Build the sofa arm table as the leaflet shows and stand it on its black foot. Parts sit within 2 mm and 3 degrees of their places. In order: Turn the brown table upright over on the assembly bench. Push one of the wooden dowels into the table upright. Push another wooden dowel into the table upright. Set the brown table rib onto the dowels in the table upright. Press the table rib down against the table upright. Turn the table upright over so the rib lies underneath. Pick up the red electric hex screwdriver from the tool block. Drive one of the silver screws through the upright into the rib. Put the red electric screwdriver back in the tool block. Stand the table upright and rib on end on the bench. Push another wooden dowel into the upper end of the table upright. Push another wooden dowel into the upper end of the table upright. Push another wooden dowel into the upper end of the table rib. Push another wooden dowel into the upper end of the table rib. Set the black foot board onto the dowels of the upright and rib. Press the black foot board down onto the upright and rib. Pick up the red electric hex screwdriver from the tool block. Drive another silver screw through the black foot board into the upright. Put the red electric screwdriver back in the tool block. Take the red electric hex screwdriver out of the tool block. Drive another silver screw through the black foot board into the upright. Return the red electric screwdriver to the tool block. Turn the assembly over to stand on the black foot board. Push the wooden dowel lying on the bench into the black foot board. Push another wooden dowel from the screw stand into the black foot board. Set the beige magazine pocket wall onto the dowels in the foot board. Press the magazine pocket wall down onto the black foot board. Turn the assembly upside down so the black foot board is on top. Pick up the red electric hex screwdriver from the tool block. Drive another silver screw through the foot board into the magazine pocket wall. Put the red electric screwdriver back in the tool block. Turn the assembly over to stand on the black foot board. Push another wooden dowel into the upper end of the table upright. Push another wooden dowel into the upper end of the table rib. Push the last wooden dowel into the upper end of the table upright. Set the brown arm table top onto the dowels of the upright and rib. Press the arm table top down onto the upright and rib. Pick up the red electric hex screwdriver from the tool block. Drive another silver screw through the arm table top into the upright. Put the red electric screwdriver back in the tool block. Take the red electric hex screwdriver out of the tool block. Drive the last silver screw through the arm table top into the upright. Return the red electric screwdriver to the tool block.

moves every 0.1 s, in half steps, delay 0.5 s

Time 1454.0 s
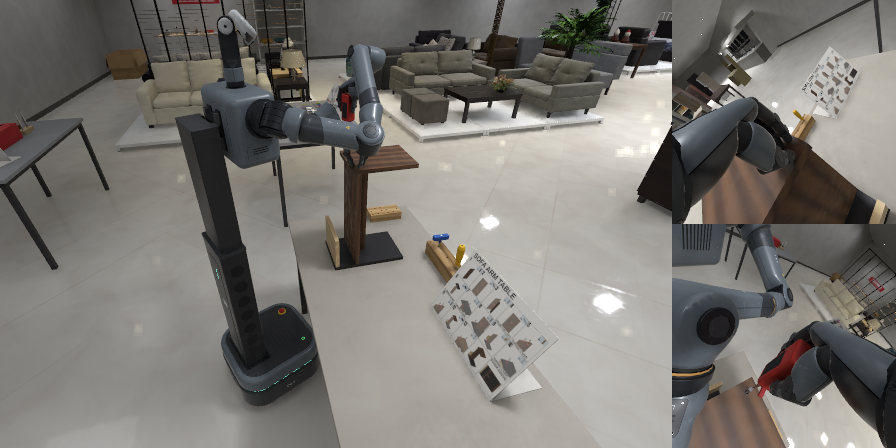C533 R509592608499600498428500569035t518521623i526573625m506573624r486566621e524591520 L518634570512599496405512530010t517466623i525440624m506440625r486439620e437613650

Lt501503502
Lt501504502
hold
L502514500t501505501
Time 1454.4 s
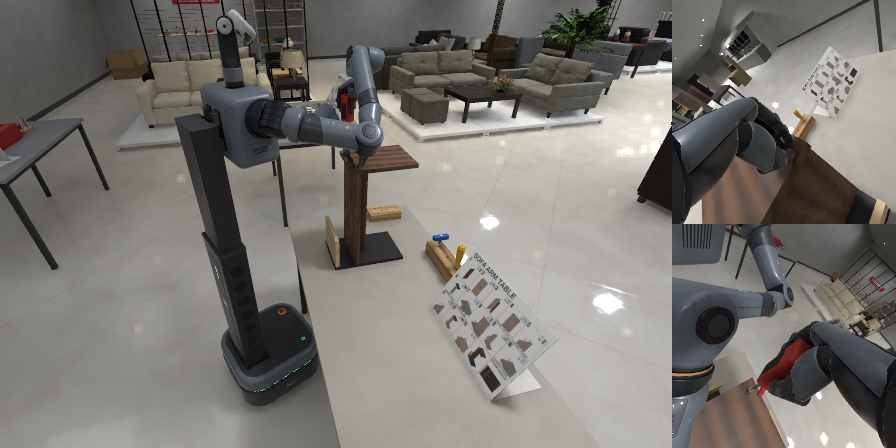C533 R508592608499600498428501569035t519521623i526573625m506572624r486566621e524592520 L517634570512599496405513530008t516465623i525440624m506440625r486439620e437613650

R504498499
R507500497 Lt501506501
Rt505546480m499483494
R504500499 Lt501506502
Lt501506502
